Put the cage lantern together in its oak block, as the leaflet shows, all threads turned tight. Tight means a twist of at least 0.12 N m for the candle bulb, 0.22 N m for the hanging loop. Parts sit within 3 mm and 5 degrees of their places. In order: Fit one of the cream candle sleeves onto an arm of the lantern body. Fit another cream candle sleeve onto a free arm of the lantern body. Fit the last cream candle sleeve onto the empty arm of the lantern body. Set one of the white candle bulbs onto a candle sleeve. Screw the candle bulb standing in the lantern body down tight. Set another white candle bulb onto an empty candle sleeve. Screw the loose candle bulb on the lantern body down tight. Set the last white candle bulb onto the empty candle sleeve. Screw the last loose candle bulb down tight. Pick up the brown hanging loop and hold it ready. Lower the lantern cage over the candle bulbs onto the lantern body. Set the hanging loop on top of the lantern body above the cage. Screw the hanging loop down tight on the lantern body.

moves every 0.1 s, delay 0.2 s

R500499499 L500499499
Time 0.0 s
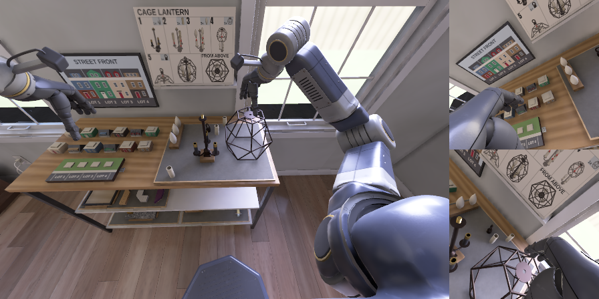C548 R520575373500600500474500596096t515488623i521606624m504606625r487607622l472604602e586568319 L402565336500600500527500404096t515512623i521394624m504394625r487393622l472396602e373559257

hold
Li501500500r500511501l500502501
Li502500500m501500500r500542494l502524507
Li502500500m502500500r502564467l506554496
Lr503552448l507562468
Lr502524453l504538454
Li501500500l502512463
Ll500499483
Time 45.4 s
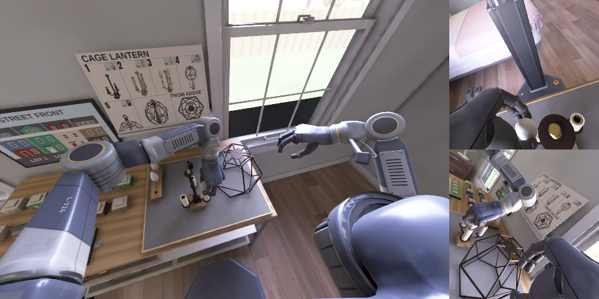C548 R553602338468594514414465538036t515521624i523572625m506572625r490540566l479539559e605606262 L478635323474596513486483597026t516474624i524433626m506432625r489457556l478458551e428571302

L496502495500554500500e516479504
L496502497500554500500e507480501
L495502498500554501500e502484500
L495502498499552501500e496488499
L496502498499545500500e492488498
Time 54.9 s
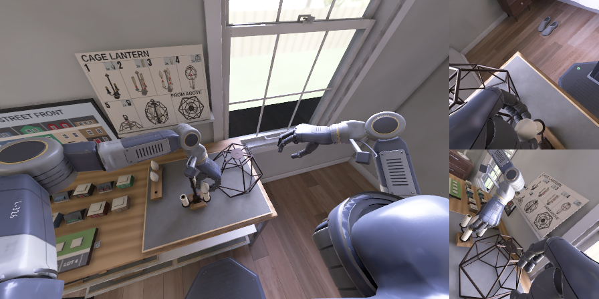C548 R553601338469594514414465538036t515521624i523572625m506572625r490540566l479539559e606606262 L479636324464593492408465516028t516475624i523432625m506432625r490460561l479460554e409564296

L499499495500553500500t500480495i499509498m500510497r500499497l500499498e523502510
L498499495500553500500t500478493i499510497m500511496l500499498e521498508
L497499496500553500500t501475492i499511497m500512496r500499498e519498507
L497500496500553500500t500476493l500499499e515497505
L497499496500552500500r500498499e512495504
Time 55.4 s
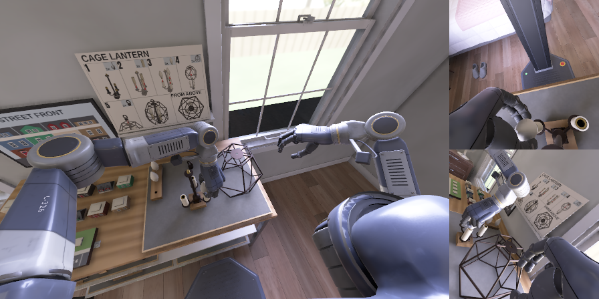C548 R553602338469594514414465538036t515521624i523572625m506572625r490540566l479539559e605606262 L478636323474593526463466586027t516475624i524433625m506432625r490459557l478459551e419565300

L496499498500552500500t500477493e509494503
L495499498500553500500e504491501
L495499499500553500500t500479494i499510498m500511497e501489500
L495499500500552500500t499485496i499506498m501508497e498490499
L496499500500546500500e495491498
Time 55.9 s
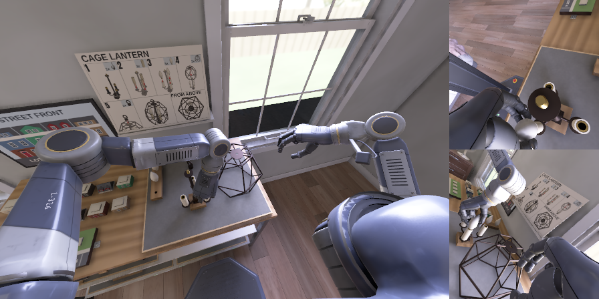C548 R553601338468594514414465538036t515521624i523572625m506572625r490540566l479539559e605606262 L478636323511593535560466573028t515475624i524433625m506432626r490457556l478458551e422560301

L497500500500537500500t499487497i499506499m500507498
L498500499500524500500t500494499i500503500m500503499
L499499499500510501500t500499500i500500501m499500500
Lt500501500i500498500m500498500
L500500499500500500500t500502500i500497500m500497500
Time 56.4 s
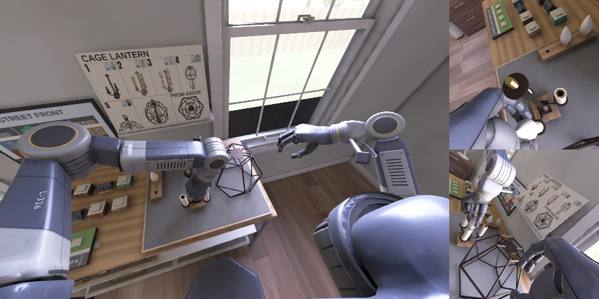C548 R553601338469594514414465538036t515521624i523572625m506572625r490540566l479539559e605606262 L477636323525593526586466537030t516477625i524432626m506431626r490457556l478458551e420558301

Lt500503500i500496500m500496500
Lt499504500i500495500m500495500r500501502l500501501
Lm500497500r500502506l501502505
Lt500501500r500501505l500502503
L499499498500496500500i499499500r500501503l501502506
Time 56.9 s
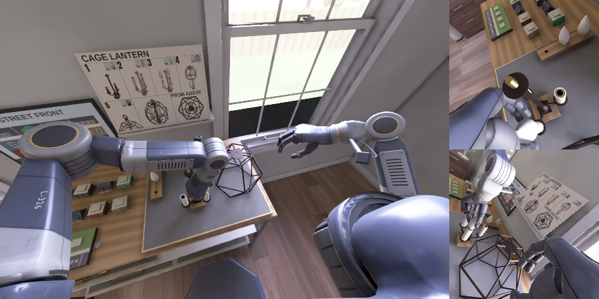C548 R553601338468594514414465538036t515521624i523572625m506572625r490540566l479539559e605606262 L478636323525593526587466537040t515481625i524426626m506426626r490458558l478459552e420558301

L500499498500484500500r500500502
L502500498501471500500r500500502e508505503
L503500498501458500500r500500502l500500502
Re500499500 L503500498500450500500r500500502e505510502
L503500498500448500500r500500502l500500501
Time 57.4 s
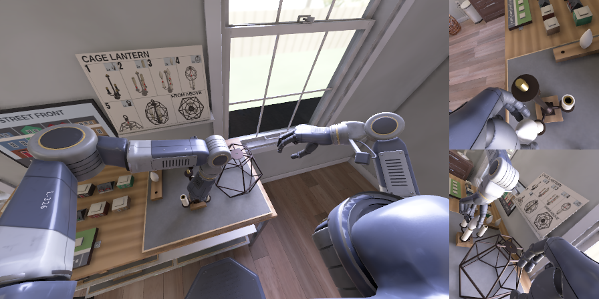C548 R553602338468594514414465538036t515521624i523572625m506572625r490540566l479539559e605606262 L478637323513593534565466568040t515481625i523426626m506426626r490459563l479461558e422561302

L503499499501448500500e498508500
L502499499501447500500r500501502
L502499500501447500500e490504497
L502500501501447499500
L501499502501447500500e485503495
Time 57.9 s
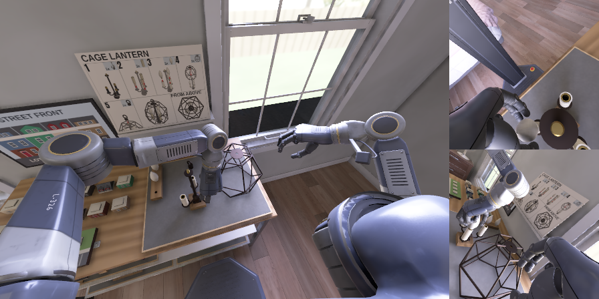C548 R553601338469594514414465538036t515521624i523572625m506572625r490540566l479539559e606605262 L478635323478593530478466591040t515481625i523426626m506426626r490460566l478461559e421564301

L501499502500448500500
L500500502500448500500e479500491
L500500502501447500500
L499500502501447500500e477495489
L498500501500447499500e478492489
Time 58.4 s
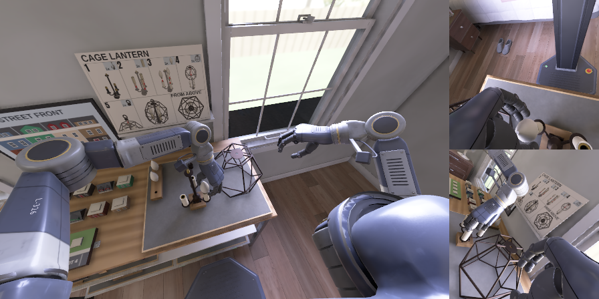C548 R553602338468594514414465538036t515521624i523572625m506572625r490540566l479539559e605606262 L479636324462593498412465531040t515481625i523426626m506426626r490460566l478461559e411566297

L497499502500447500500
L497499502501447500500e483483489
L497499501501450500500t500494500i500506500m500506500
L497499500500458500500e495481495
L498499499500469499500t499494500i500506500m500506500
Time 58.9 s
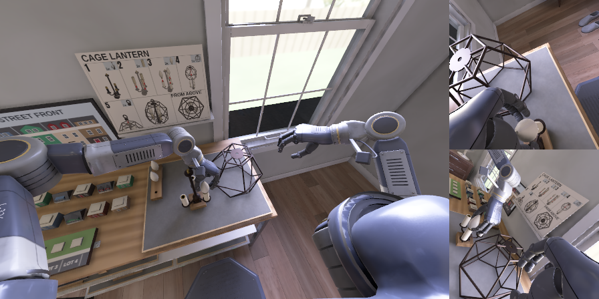C548 R553601338469594514414465538036t515521624i523572625m506572625r490540566l479539559e606605262 L478635324481593469425465443038t516480625i523427626m506427626r490460566l478461559e401558292

L499499499500484499500t500498499i500502499m500501499
L500500498500499500500t502488497i500505498m500505498r500500498l501500499
L501500498500516501500t504479494i499509497m500509496r500500497l501500497
L502499498500530500500t504475493i499511497m500512496e504513504
L503499497500542500500m500511496r500500497l501500497
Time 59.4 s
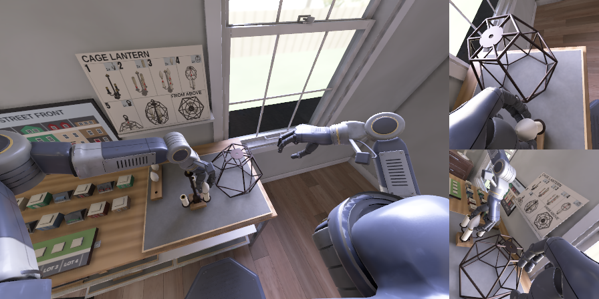C548 R554602338468594514414465538036t515521624i523572625m506572625r490540566l479539559e606606262 L478636324487593466437465431029t515475624i524432625m506431625r490460564l479461558e401556291

L503499496500549500500t502477493i498512497r500500497l501500497e514518510
L502499495499552500500e517516511
L501499495499553500500r500500497l500500498e521513512
L501499495500553500500e521508511
L500499495500553499500r500499497l500499498e521506510
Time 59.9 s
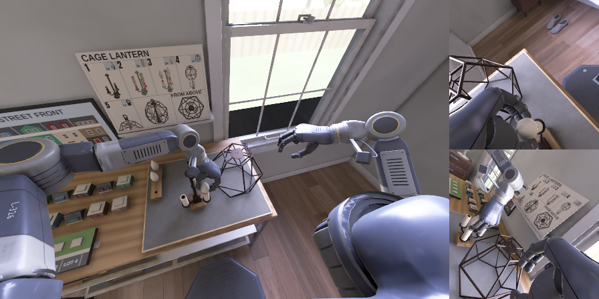C548 R554602338469594514414465538036t515521624i523572625m506572625r490540566l479539559e606606262 L479636324464593491408465515028t516475624i523432625m506432625r491460560l479461554e408564296

L499499495500553500500e521504509
L499499495500553500500e522501509
L498499495500553500500i499512497r499499499l500499499e519498507
L497499495500553500500e517496506
L496499496500553500500e515493505
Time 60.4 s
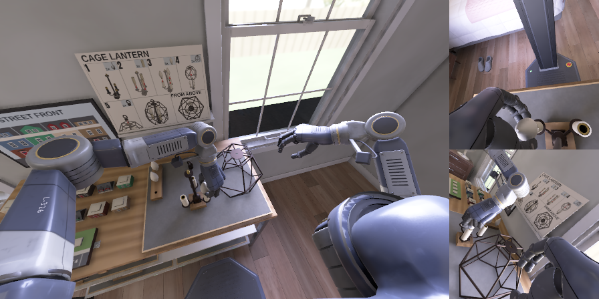C548 R553601338468594514414465538036t515521624i523572625m506572625r490540566l479539559e605606262 L479636323474593526463466586028t516474624i524432625m506432625r490459557l479460552e419565300

L495499497500553500500r500499499l500499499e509493503
L495499498500552500500e506495502
L495499499500552500500e504492501
L495500499500553500500e501489500
L496500499500550500500
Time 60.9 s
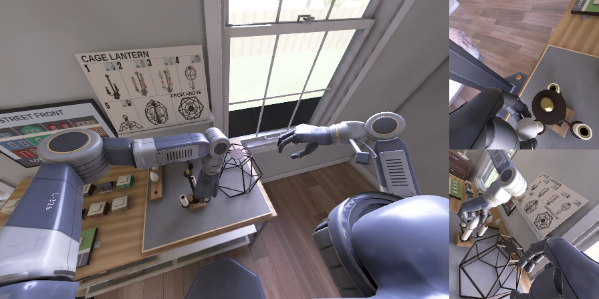C548 R553601338469594514414465538036t515521624i523572625m506572625r490540566l479539559e605606262 L478636323504593537544466583027t516474624i524432625m506432625r490458556l478458551e422561301

L496500500500542500500
L497499500500531500500t501485496i499508498m500507498r500499500
L498499500500516501500t500496500i500502500m500502500r500499500
L499500499500505501500t500501500i500499500m500499500r500501500
L500500499500501500500t500502500i500497500m500498500r500501500
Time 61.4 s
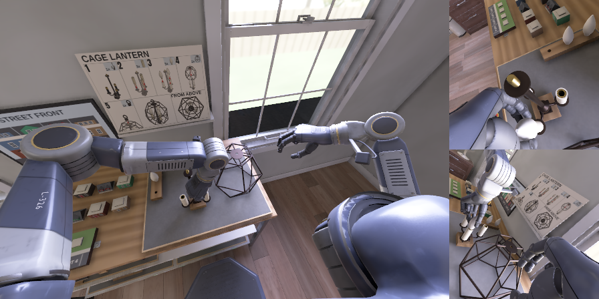C548 R553601338469594514414465538036t515521624i523572625m506572625r490540566l479539559e605606262 L478636323525593526586466538029t516475624i524432625m506432625r490457556l478458551e420559301

Lt500503500i500496500m500496500
L499499499t500504500i500495500m500495500r500500501l500500501
Li500497500r500500503l500501503
Lr500501504l501503504
L500500498500499500500r500501507l501502505
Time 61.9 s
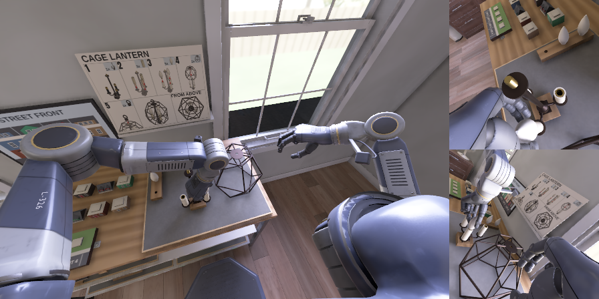C548 R553601338469594514414465538036t515521624i523572625m506572625r490540566l479539559e605606262 L478636323525593526587466537039t515480625i524426625m506426625r490458557l478459552e420559301

L500500498500490500500l500501503e503500501
L500500498500478500500r500500504l500500502
L501500498501464500500l500500502e506505502
L503500497501453500500r500500502
L503500498500449500500l500500502e505512502
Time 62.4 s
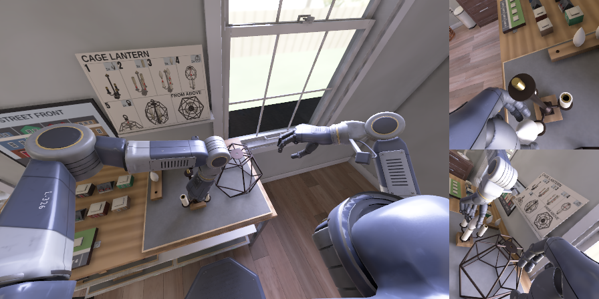C548 R553601338469594514414465538036t515521624i523572625m506572625r490540566l479539559e606605262 L478636323513593535565466568040t515481625i524426625m506426625r490459565l479461557e422559301

L503500498500448500500l500500502
L503500499501447500500e496506499
L502499500501447500500
L502499501501447500500e488504496
L502500501501447499500
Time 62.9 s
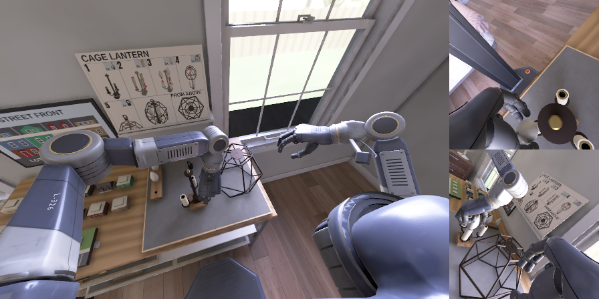C548 R553601338469594514414465538036t515521624i523572625m506572625r490540566l479539559e606606262 L478636323478593530478466591040t515481625i524426625m506426625r490460566l478461560e421564301

L501499502500447500500e482504493
L501499502500448500500
L500500502501448500500e479499491
L499500502501447500500
L498499502501447500500e479491490
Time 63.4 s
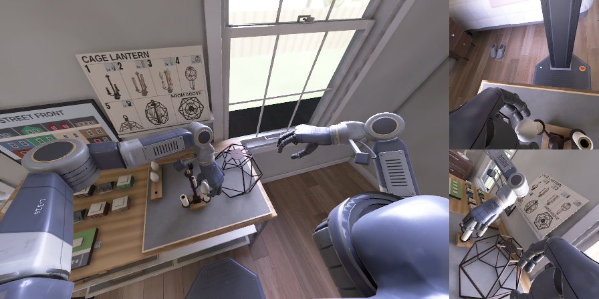C548 R553602338468594514414465538036t515521624i523572625m506572625r490540566l479539559e605606262 L479637323463593502415465540040t515481625i524426625m506426625r490460566l478461560e412567298

L498499502501447500500
L497499501500447500500e482485489
L497499501500448499500t500497500i499501500m500501500
L497499500500454499500t500494500i499505500m500505500e490481492
L498499500500462500500
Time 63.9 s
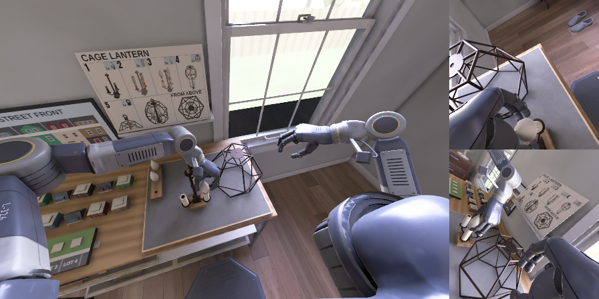C548 R553601338468594514414465538036t515521624i523572625m506572625r490540566l479539559e606605262 L478635324481593468425465444038t515480625i524427625m506426625r490460566l478461560e402559292

L498500499500476500500t499494500i500505500m500505500
Lt500499500i500502500m500505500
L500500499500508500500t501493498i500502499m500503499
L501500498500523500500t502484495i499506498m500507497r500500497l501500498
L502500497500536500500t502475492i499510497m500510496e505515505
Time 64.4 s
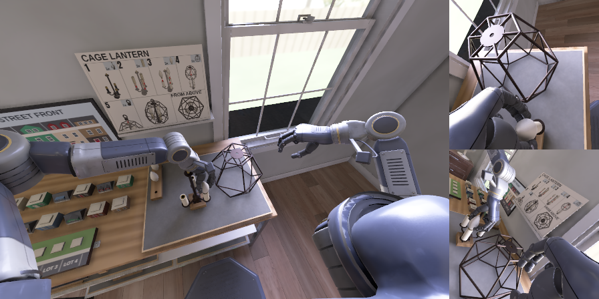C548 R553601338468594514414465538036t515521624i523572625m506572625r490540566l479539559e606606262 L478636324489593465440466428031t515477625i524431625m506431626r490460566l478461560e400555291

L502499497500547500500i499511497l501500497
L503499496500552500500m500511497r500500497l501500497e516517511
L502500495500553500500t501477493m499511496e518513511
L501499495500553500500r499500497l500500498e520510511
L500499495500553500500r499500497l500500498e522508511
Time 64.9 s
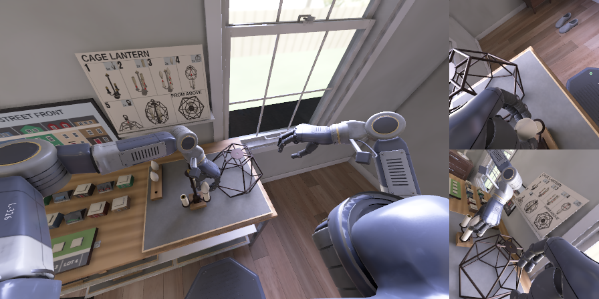C548 R554601338469594514414465538036t515521624i523572625m506572625r490540566l479539559e606606262 L479637324466593485406465497028t516474624i524432625m506431625r491460562l480461556e407564295

L500499495500553500500e522504510
L499499495500553500500r500499497l500499498e523500510
L498499495500553500500e522499509
L497499495500553500500e519498507
L497499496500553500500r500499498l500499499e515496505
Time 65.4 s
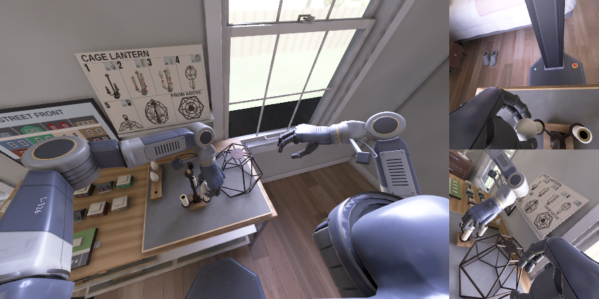C548 R553601338469594514414465538036t515521624i523572625m506572625r490540566l479539559e606605262 L478636323471593523454466582027t516474624i524432625m505431625r490459558l479460553e418565300

L496499496500553500500e512493504
L496499497500553501500e509493503
L496499498500552501500r500498499l500499499e504493501
L495499499500552500500e500492500
L495499499500552500500e498489499
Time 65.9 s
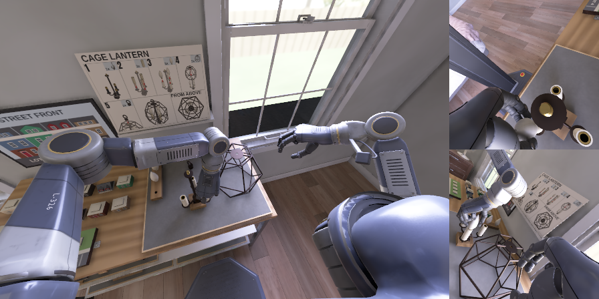C548 R553601338468594514414465538036t515521624i523572625m506572625r490540566l479539559e605606262 L478636323503593537544466583027t516474624i524432625m505431625r490457556l478458551e423562301

L496500500500546500500e495489498
L497500500500538500500t500479494i498509498m501509497
L497499499500524500500t500490498i499504499m500504499
L498499499500510500500t500501500i500499500m499500500
Lt500502500i500498500m499498500
